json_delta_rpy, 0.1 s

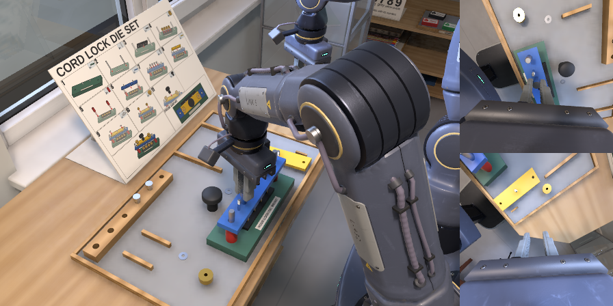R 414 -305 161, 0 1 -100, 86 -51 0, 26. L 395 40 123, 0 0 -100, 92 -39 0, 14. Base. Camera 147 561 740, 35 -65 -67, -88 -47 0

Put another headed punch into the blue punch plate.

{"left": {"position": {"x": -0.8, "y": -0.4, "z": -6.2}, "grip": 0.00}}
